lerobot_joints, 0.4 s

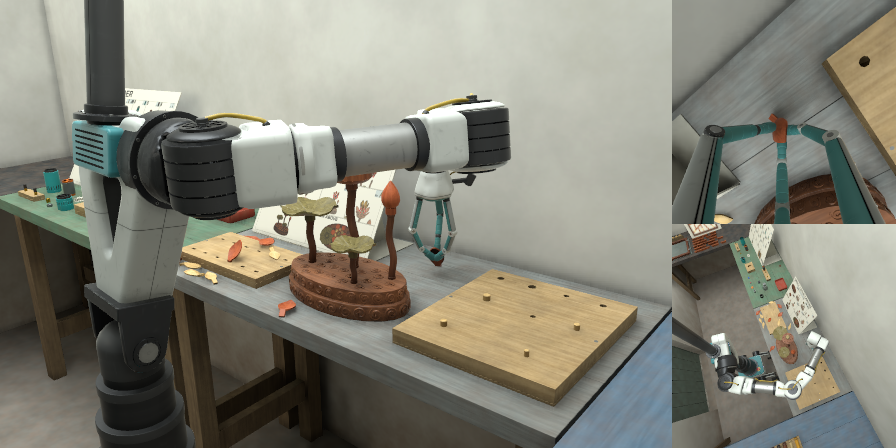R joints 100 29 -99 72 -87 78 15, 676 -85 49, 8 4 -100, -88 -46 -9, 6, tips 0 -20 197, 3 -1 199, -4 -2 198. Torso joints 249. Base. Camera -327 -885 543, 63 71 -31, 74 -67 -4
{"j1.pos": 99.9, "j2.pos": 28.6, "j3.pos": -99.4, "j4.pos": 71.8, "j5.pos": -87.2, "j6.pos": 77.8, "j7.pos": 15.3, "grip.pos": 3, "thumb_x.pos": 0.0, "thumb_y.pos": -20.0, "thumb_z.pos": 197.3, "index_x.pos": 3.4, "index_y.pos": -1.3, "index_z.pos": 199.0, "middle_x.pos": -4.1, "middle_y.pos": -1.6, "middle_z.pos": 198.5, "t1.pos": 248.8, "forward.pos": 0.0, "left.pos": 0.0, "turn_left.pos": 0.0}

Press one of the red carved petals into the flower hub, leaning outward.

{"j1.pos": 100.7, "j2.pos": 28.6, "j3.pos": -99.1, "j4.pos": 71.9, "j5.pos": -86.8, "j6.pos": 78.8, "j7.pos": 15.3, "grip.pos": 10, "thumb_x.pos": 0.0, "thumb_y.pos": -12.4, "thumb_z.pos": 195.2, "index_x.pos": -15.2, "index_y.pos": -8.7, "index_z.pos": 190.5, "middle_x.pos": 13.9, "middle_y.pos": -8.3, "middle_z.pos": 190.8, "t1.pos": 248.8, "forward.pos": 0.1, "left.pos": 0.0, "turn_left.pos": 0.0}
